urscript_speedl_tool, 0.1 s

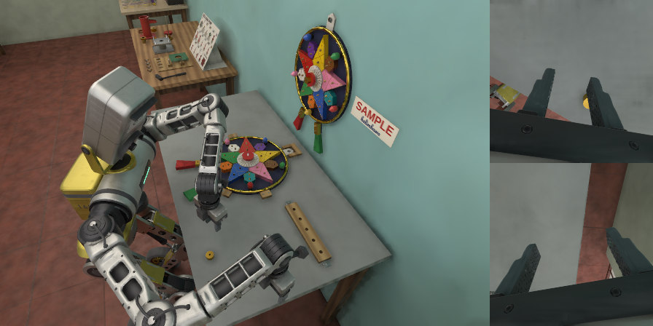R 71 802 317, 0 100 0, 62 1 -78, 80. L -113 823 539, 0 100 1, 72 1 -70, 40. Base. Camera 900, 0 70 71, 100 0 0

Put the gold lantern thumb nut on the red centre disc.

speedl(in_tool([0.003, 0.008, 0.001, 0.00, 0.00, 0.00]), a=5) # right
rq_move(69) # right
speedl(in_tool([-0.168, 0.130, 0.081, 0.00, 0.00, 0.00]), a=5) # left
rq_move(162) # left
set_base([0.000, 0.000, 0.00])
